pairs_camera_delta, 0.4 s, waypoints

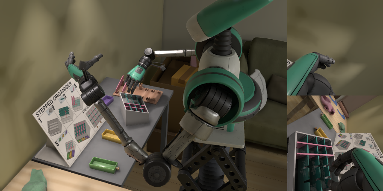R -64 -28 1876, -39 80 46, -34 34 -88, 15, tips 15 32 124, 24 62 125, 7 62 125, -10 40 66, -22 40 59. L -218 -149 1288, 26 -67 70, 95 6 -30, 96, tips 15 12 123, 21 -106 124, 4 -106 125, -13 -107 122, -28 -104 102. Base. Camera 1920, 1 -84 -55

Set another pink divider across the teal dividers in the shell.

R: position x=-12 y=-30 z=+52 rotation rx=+1.1 ry=+22.2 rz=+13.7 thumb thumb_x=+0 thumb_y=+0 thumb_z=+0 index index_x=+0 index_y=+0 index_z=+0 middle middle_x=+0 middle_y=+0 middle_z=+0 ring ring_x=+0 ring_y=+0 ring_z=+0 little little_x=+0 little_y=+0 little_z=+0 | L: position x=+0 y=+0 z=+0
